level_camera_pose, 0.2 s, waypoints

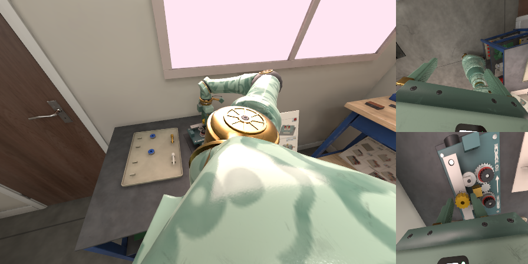R 42 481 628, -1 100 1, 32 1 -95, 40. L -494 168 -293, -1 100 0, 27 0 96, 110. Base. Head -74 42. Camera 592, 0 67 74, 100 0 0
R510620407499600501532501405040 L376542177499600500527500596110 B500500500 E500500

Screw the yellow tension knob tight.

R510620407499600500573500432040
